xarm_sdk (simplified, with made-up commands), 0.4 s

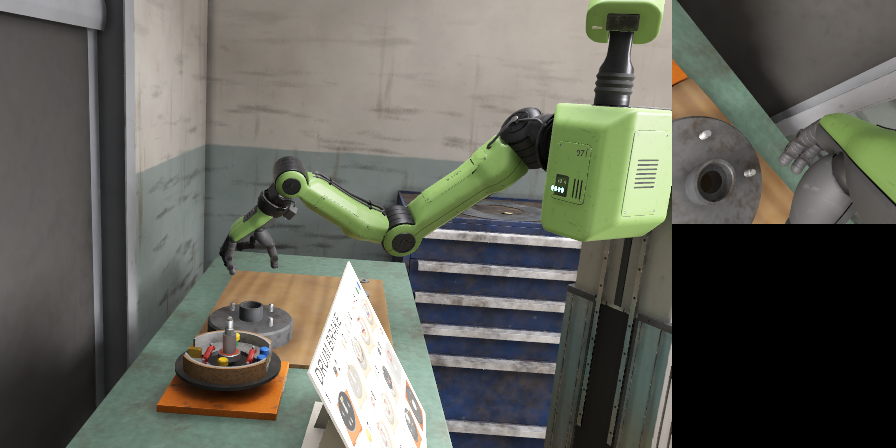R 580 -424 975, -27 -21 -94, 88 -44 -16, 74, tips 15 2 125, 24 91 125, 6 91 125, -10 40 66. Base. Camera 1057 820 1380, -46 -86 -22, -88 46 6
arm.set_servo_cartesian([580.2, -424.0, 975.2, -170.3, 17.7, 66.5])
arm.set_gripper_position(658)
arm.move_thumb(14.7, 2.0, 124.7)
arm.move_index(23.6, 91.5, 125.5)
arm.move_middle(6.3, 91.2, 125.0)
arm.move_ring(-10.0, 40.3, 65.9)
base.move(0.0, 0.0, 0.0)

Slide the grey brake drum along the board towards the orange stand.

arm.set_servo_cartesian([578.3, -425.5, 975.4, -170.4, 17.9, 66.4])
arm.set_gripper_position(659)
arm.move_thumb(14.8, 2.1, 124.7)
arm.move_index(23.7, 91.9, 125.4)
arm.move_middle(6.2, 91.1, 125.1)
arm.move_ring(-10.1, 39.7, 65.6)
base.move(3.2, 0.1, 3.2)
